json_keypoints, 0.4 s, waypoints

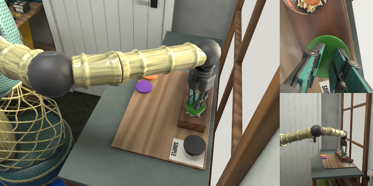R 773 -674 924, 2 -1 -100, 31 -95 1, 21. Camera 302 -1176 1631, 29 64 -71, 91 -41 1
{"arm": {"points": [771.3, -672.5, 1043.9, 766.7, -654.0, 923.7, 779.4, -693.4, 924.2]}}

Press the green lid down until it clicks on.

{"arm": {"points": [775.9, -674.5, 1038.4, 770.9, -656.4, 918.2, 783.2, -694.4, 918.7]}}
